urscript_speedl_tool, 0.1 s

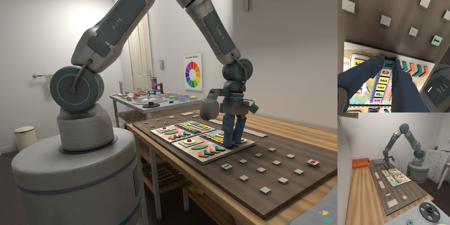R 191 271 632, -14 99 -8, -86 -16 -48, 24. Camera 319, -2 23 97, 100 7 0

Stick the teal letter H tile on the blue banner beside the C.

speedl(in_tool([-0.008, -0.003, 0.007, 0.00, 0.00, 0.00]), a=5)
rq_move(198)
